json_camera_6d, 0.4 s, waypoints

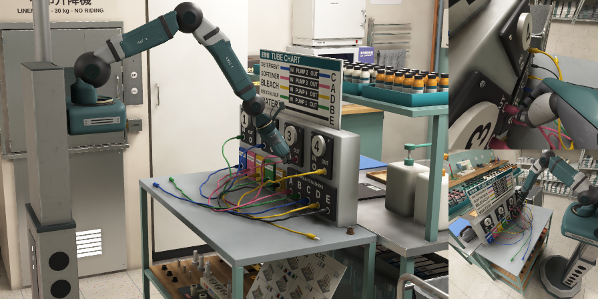R 218 33 2231, 33 51 79, 34 72 -60, 0, tips 14 40 124, 16 57 126, 7 45 63. Camera 707, 0 -98 -22
{"arm": {"position": [0.218, 0.033, 2.231], "rotation": [0.881, -0.468, -0.065, 0.339, 0.722, -0.603], "gripper": 0.000, "thumb": [0.014, 0.040, 0.124], "index": [0.016, 0.057, 0.126], "middle": [0.007, 0.045, 0.063]}}

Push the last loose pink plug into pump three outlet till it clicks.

{"arm": {"position": [0.217, 0.033, 2.229], "rotation": [0.882, -0.468, -0.066, 0.338, 0.722, -0.604], "gripper": 0.000, "thumb": [0.016, 0.044, 0.121], "index": [0.017, 0.050, 0.122], "middle": [0.007, 0.044, 0.070]}}
